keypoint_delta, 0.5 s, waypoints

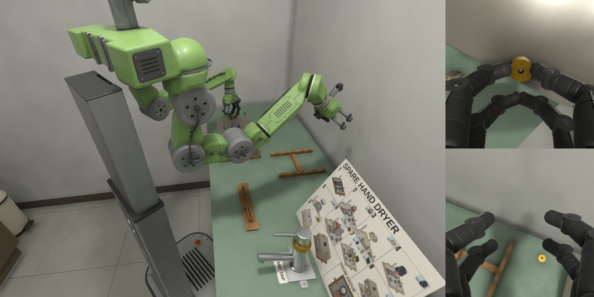R 415 489 838, 62 71 33, 47 0 -88, 54, tips 18 -35 147, 18 35 146, -18 35 146, -18 -35 147. L -2 679 1294, 0 100 0, -83 0 -56, 18, tips 19 18 145, 18 -16 146, -18 -4 143, -18 5 143. Base. Camera 807, -5 58 82, 100 8 0

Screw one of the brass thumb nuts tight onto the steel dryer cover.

R500500500t500499500i500501500m500501500r500500500 L503499502511500514492499488t500465478i500549463m500540466r500461468 B500500500
